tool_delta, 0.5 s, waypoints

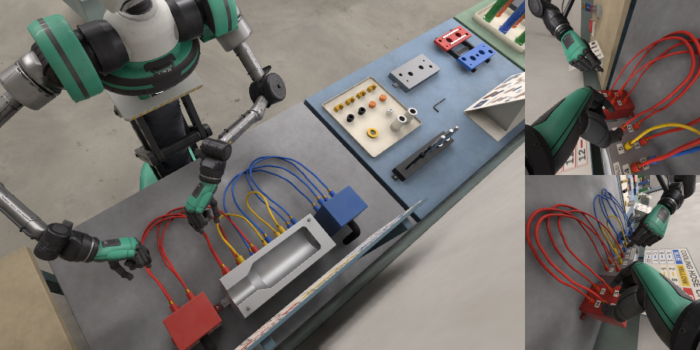R -234 890 161, 36 79 -50, 81 0 59, 21, tips 15 22 125, 15 72 125, 7 43 74, -10 41 66, -22 39 59. L -62 883 288, 38 78 -51, 79 2 61, 21, tips 15 -22 124, 15 -72 126, 7 -43 74, -10 -41 66, -22 -39 60. Base. Camera 1068, 9 89 46, 99 -10 0

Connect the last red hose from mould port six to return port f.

R505497489500501500501t500500500i500500500m500500500r500500500l500500500 L504503488499501500500t500501500i500500500m500500500r500500500l500500500 B500500500
